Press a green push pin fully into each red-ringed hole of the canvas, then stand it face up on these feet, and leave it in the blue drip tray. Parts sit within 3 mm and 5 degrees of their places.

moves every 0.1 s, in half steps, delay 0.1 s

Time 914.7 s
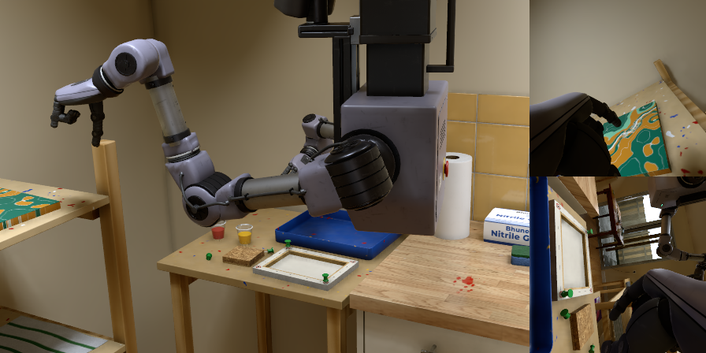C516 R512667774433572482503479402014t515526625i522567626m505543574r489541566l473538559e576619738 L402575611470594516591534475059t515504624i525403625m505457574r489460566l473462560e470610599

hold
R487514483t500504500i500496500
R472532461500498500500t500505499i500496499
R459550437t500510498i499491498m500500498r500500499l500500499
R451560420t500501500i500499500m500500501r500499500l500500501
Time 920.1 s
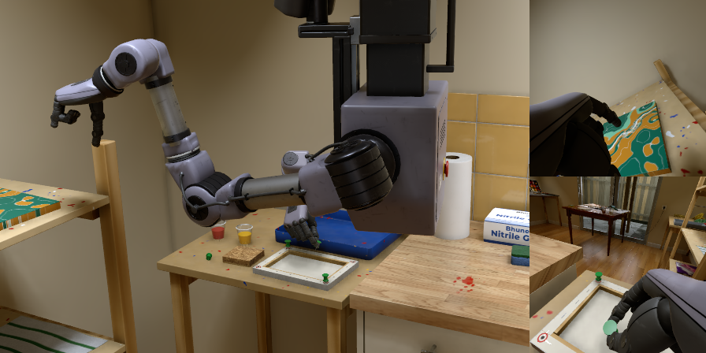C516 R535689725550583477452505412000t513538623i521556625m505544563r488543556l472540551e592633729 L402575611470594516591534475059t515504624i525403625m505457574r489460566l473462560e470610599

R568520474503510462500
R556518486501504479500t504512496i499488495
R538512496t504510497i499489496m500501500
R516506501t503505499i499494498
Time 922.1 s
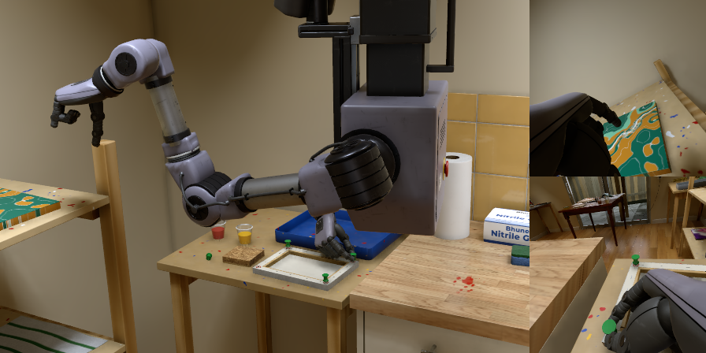C516 R554697721564573475449516415000t515536624i521556625m505544564r488543556l472540552e602626729 L402575611470594516591534475059t515504624i525403625m505457574r489460566l473462560e470610599

Rt500511496i499489495m500501499l500500499
R501502498t501512496i499488495
R502498501t502514495i499487494
Rt503516494i499486494
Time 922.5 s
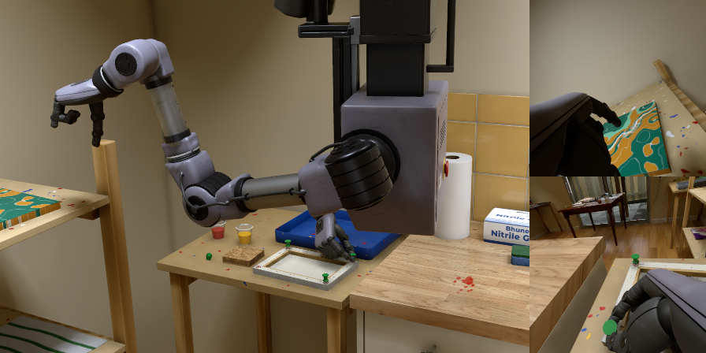C516 R555697721564573475449516415000t513537624i521556625m505545563r488543556l472540551e602626729 L402575611470594516591534475059t515504624i525403625m505457574r489460566l473462560e470610599

R500498500t503513496i499488495
Rt503507498i500493498
Rt503506498i500495498
hold
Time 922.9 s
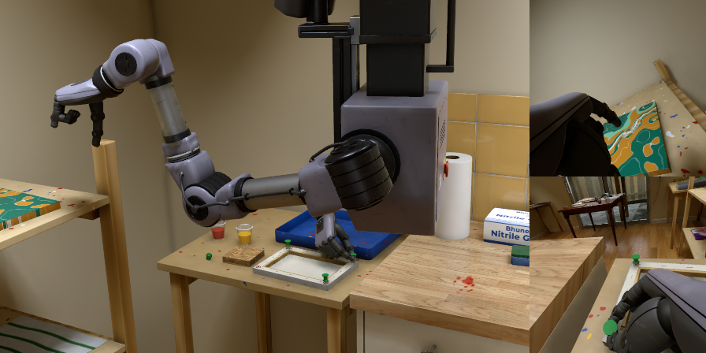C516 R555697721564573475449516415000t513537624i521556625m505545563r488543556l472540551e602625729 L402575611470594516591534475059t515504624i525403625m505457574r489460566l473462560e470610599

Rt501503499i500497499
Rt499500500i500499500
Ri500499500
Rt500499500i500500499
Ri500501500
Rt500499500i500501500
Rt500495500i500505500m500500501
Rt502490500i501508500m500499505r500498504l500499504
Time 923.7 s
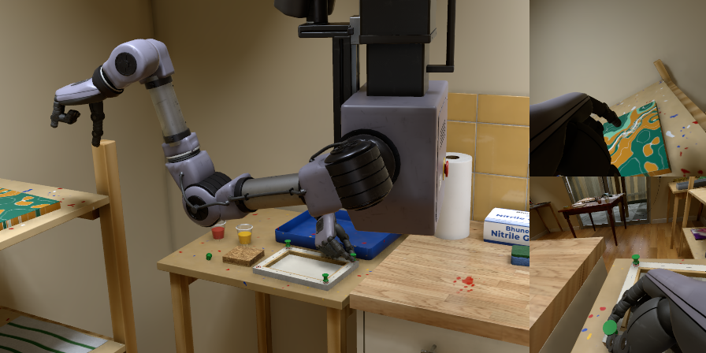C516 R555697721563573475449516415002t513535624i521559626m505545563r488543556l472540551e602625729 L402575611470594516591534475059t515504624i525403625m505457574r489460566l473462560e470610599

Rt502492500m500499506r500497506l500499505
Rm500500506r500497507l500499505
Rm500500506r500499506l500499504
Rt500499501i500501500m500499505l500499504
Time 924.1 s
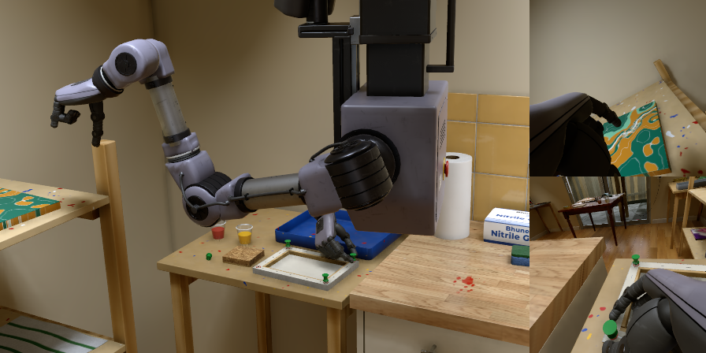C516 R554697721563573475449516415014t515526624i522566626m505545570r489540563l473539556e602625729 L402575611470594516591534475059t515504624i525403625m505457574r489460566l473462560e470610599

R500498500
R500494500
R500484500m500500501
R500474500
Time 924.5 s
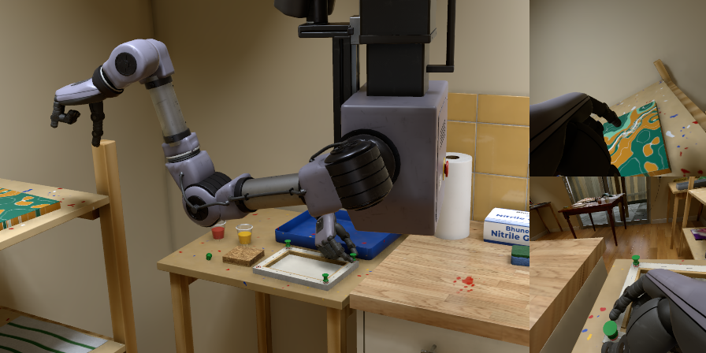C516 R554696721563573475449516415015t514525625i522567626m505543574r489540565l473538559e602623731 L402575611470594516591534475059t515504624i525403625m505457574r489460566l473462560e470610599

R494466501500502500500
R482460506500506500500
R459462517502516504500
R425466529505532508500
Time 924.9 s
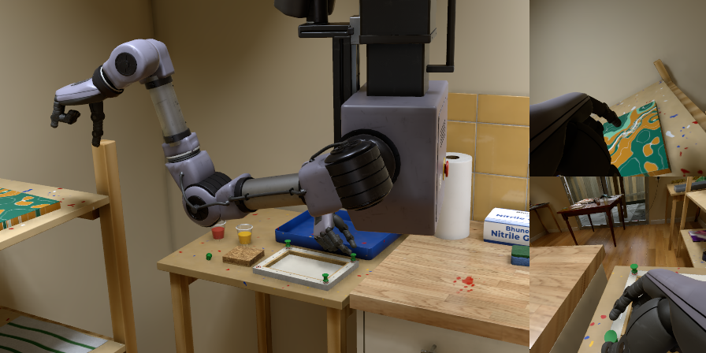C516 R553689721563573474447516416015t514525625i522567626m505544574r489540565l473538559e601614735 L402575611470594516591534475059t515504624i525403625m505457574r489460566l473462560e470610599

R402472536505542508500
R390480537505546508500
R388492536505544508500
R387500533505544508500
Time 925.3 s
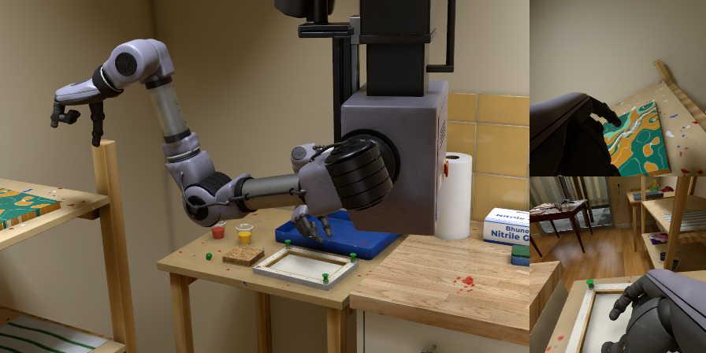C516 R533683728550578461425515435015t514525625i522567626m505544574r489540565l473538559e596619735 L402575611470594516591534475059t515504624i525403625m505457574r489460566l473462560e470610599

R387506531503544507500
R387510531502544504500
R385512530503542502500
R383514529503540502500
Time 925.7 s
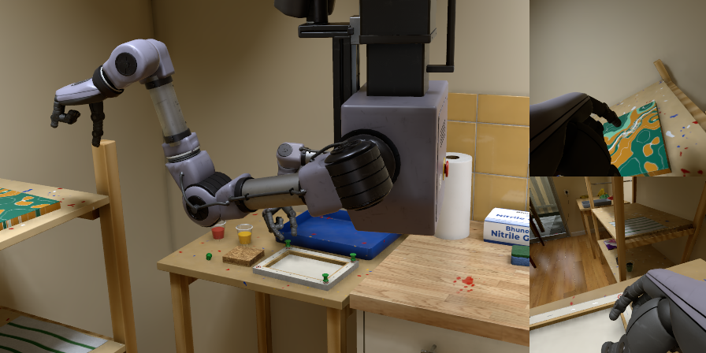C516 R507684735531580449408513464015t514525625i522567626m505544574r489540565l473538559e583634729 L402575611469594516591534475059t515504624i525403625m505457574r489460566l473462560e470610599

R384516527502540501500
R384516527502540501500
R385518525504540500500
R384522524504540500500
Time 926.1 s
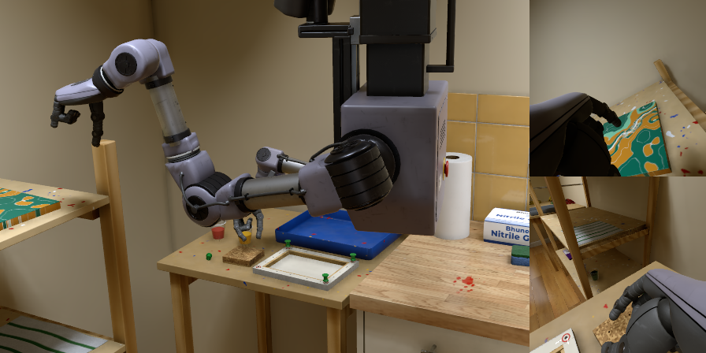C516 R478687742512581442401513497015t514525625i522567626m505544574r489540565l473538559e557644721 L402575611469594516591534475059t515504624i525403625m505457574r489460566l473462560e470610599

R393528520503536499500
R409532517504532498500
R435538514504524498500
R466544505504512500500
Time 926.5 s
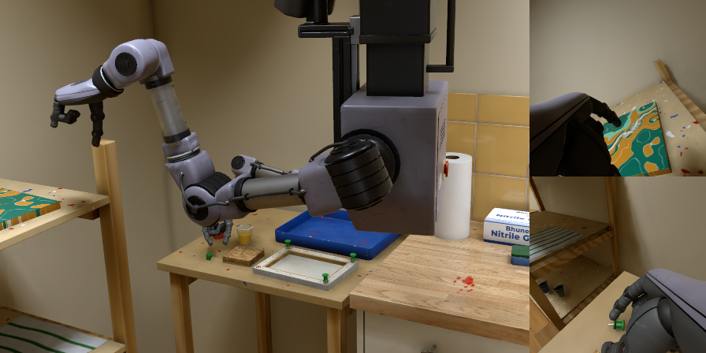C516 R456692747498581441403514522015t514525625i522567626m505544574r489540566l473538559e538642715 L402575611469594516591534475059t515504624i525403625m505457574r489460566l473462560e470610599

R487538501
R498518499503502499500
R498504499
hold
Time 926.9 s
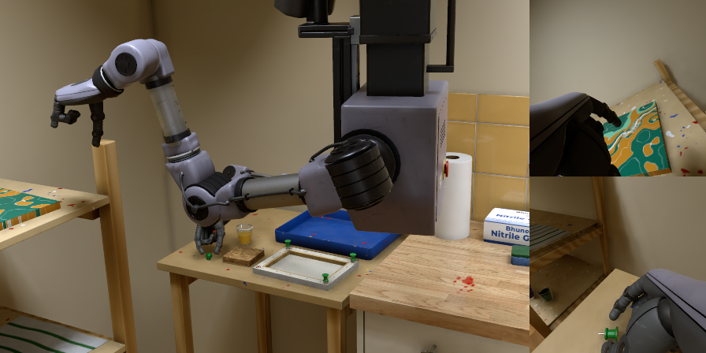C516 R453698747496582443404513526015t514525625i522567626m505544574r489540566l473538559e535641713 L402575611470594516591534475059t515504624i525403625m505457574r489460566l473462560e470610599

hold
R500512500t501503500i500497500
R498522499t501506499i500496499m500500499
R499520497t500502500i500499500m500500499
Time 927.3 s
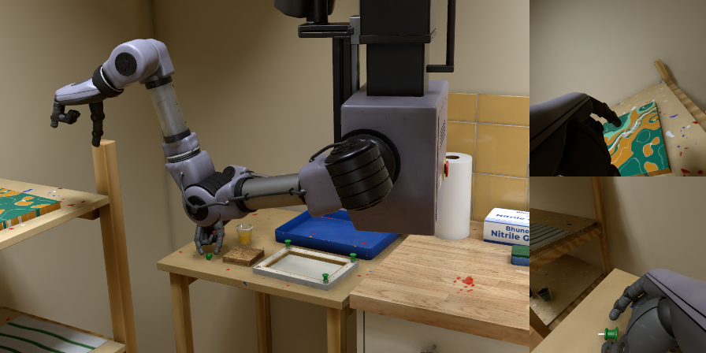C516 R453699747496582443404513526014t515526625i522567626m505544574r489540566l473538559e534641713 L402575611470594516591534475059t515504624i525403625m505457574r489460566l473462560e470610599

R500512500t500502500i500498500m500499500
Rt500507498i499493498m500500499r500500499l500500499
Rt500501499i500501500m500500501r500500501l500500501
R503504499t500498500i500502501r500500501
